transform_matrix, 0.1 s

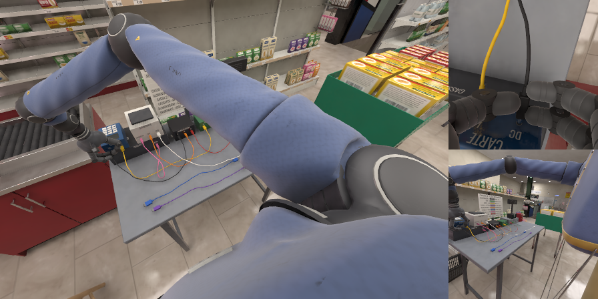R 884 105 112, 7 -19 -98, 0 98 -19, 5, tips 0 -14 158, 15 12 159, -15 13 160. Base. Head -36 50. Camera 122 -47 784, 52 -38 -77, -59 -81 0
matrix: -0.997 0.002 0.071 0.884 -0.011 0.982 -0.189 0.105 -0.070 -0.189 -0.980 0.112; gripper: 0.005; thumb: 0.000 -0.014 0.158; index: 0.015 0.012 0.159; middle: -0.015 0.013 0.160
base: 0.000 0.000 0.000
head: -0.630 0.868

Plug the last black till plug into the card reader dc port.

matrix: -0.997 0.003 0.073 0.889 -0.011 0.982 -0.189 0.104 -0.073 -0.189 -0.979 0.113; gripper: 0.000; thumb: 0.000 -0.002 0.150; index: 0.015 0.003 0.154; middle: -0.015 0.001 0.154
